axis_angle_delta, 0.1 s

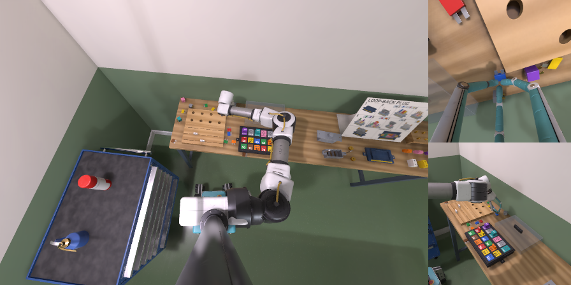R 718 -137 26, 33 -18 -93, 83 53 19, 6, tips 0 -10 200, 8 5 200, -8 4 199. Base. Camera 39 -7 1082, 36 0 -93, -1 -100 0

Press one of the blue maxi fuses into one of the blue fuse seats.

position: 0.2 -0.1 1.2; rotation: 0.06 0.49 0.87 1.1; gripper: 0.9; thumb: 0.0 -0.2 -0.1; index: 0.2 0.1 -0.1; middle: -0.2 0.2 0.0
base: 0.0 0.0 0.0
